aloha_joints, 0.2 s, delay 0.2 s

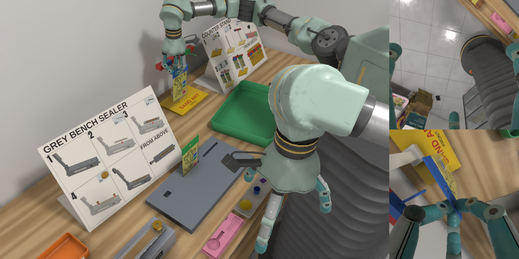R joints 48 92 -46 81 -127 111 81, 335 -672 224, 1 -3 -100, 61 79 -2, 1, tips 0 -7 146, 9 5 146, -7 3 144. L joints 117 22 -97 78 -108 122 -75, 532 108 413, 0 0 -100, 0 -100 0, 142, tips 0 82 147, 71 -41 147, -71 -41 147. Torso joints 418. Base. Camera 823 329 892, -37 -65 -66, -86 51 -1
[2.040, 0.377, -1.687, 1.359, -1.890, 2.128, -1.316, 1.00, 0.000, 0.082, 0.147, 0.071, -0.041, 0.147, -0.071, -0.041, 0.147, 0.843, 1.602, -0.805, 1.410, -2.218, 1.945, 1.406, 0.00, 0.000, -0.007, 0.146, 0.009, 0.005, 0.146, -0.007, 0.003, 0.144, 0.418, 0.000, 0.000, 0.000]

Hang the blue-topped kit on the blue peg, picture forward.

[2.040, 0.378, -1.688, 1.359, -1.891, 2.128, -1.317, 1.00, 0.000, 0.082, 0.147, 0.071, -0.041, 0.147, -0.071, -0.041, 0.147, 0.833, 1.626, -0.819, 1.388, -2.189, 1.910, 1.384, 0.00, 0.000, -0.002, 0.143, 0.001, 0.000, 0.141, -0.001, 0.000, 0.141, 0.418, 0.000, 0.000, 0.000]
